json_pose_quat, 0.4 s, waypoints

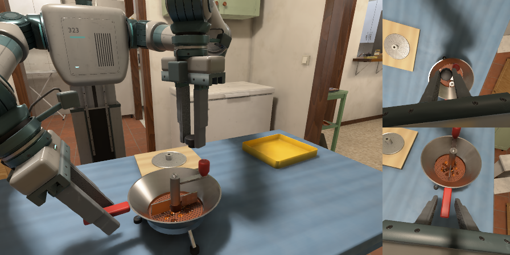R 775 -91 71, 2 50 -86, 100 -3 0, 48. L 750 98 169, 1 0 -100, 96 28 1, 32. Base. Camera 1139 -117 346, -83 45 -32, 48 88 -1
{"right": {"position": [0.775, -0.091, 0.071], "rotation": [0.182, -0.694, -0.671, -0.186], "gripper": 0.048}, "left": {"position": [0.750, 0.098, 0.169], "rotation": [0.005, 0.600, 0.800, 0.004], "gripper": 0.032}, "base": [0.000, 0.000, 0.000]}

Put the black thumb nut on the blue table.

{"right": {"position": [0.775, -0.079, 0.106], "rotation": [0.180, -0.695, -0.671, -0.185]}, "left": {"position": [0.704, 0.184, 0.111], "rotation": [0.000, 0.846, 0.533, 0.000], "gripper": 0.000}}
